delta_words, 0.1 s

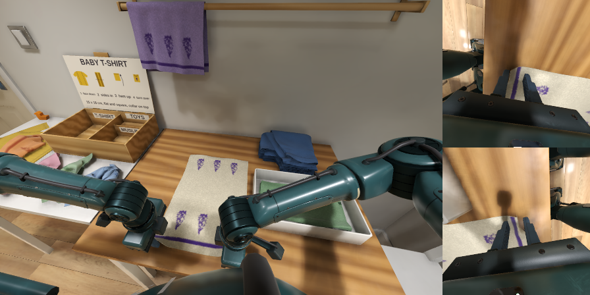R 34 503 173, 2 100 9, -17 10 -98, 30. L -179 500 208, 2 100 10, 17 -10 98, 30. Base. Head 10 40. Camera 1302, 0 64 77, 100 0 0

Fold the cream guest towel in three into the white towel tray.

R up 12 near 1 tipnear 1 open 7 L up 12 tipnear 1 open 7 B500500500
